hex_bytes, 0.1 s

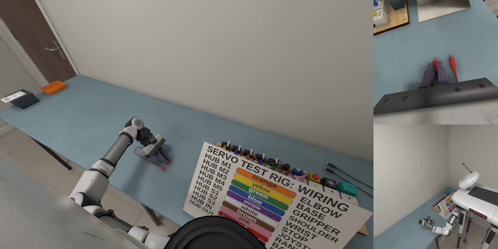R -98 626 378, 61 70 -36, -50 -1 -87, 11. Base. Camera 642, 0 71 71, 100 0 0

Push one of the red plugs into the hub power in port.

8318007D27EC7C4812FFF800800800
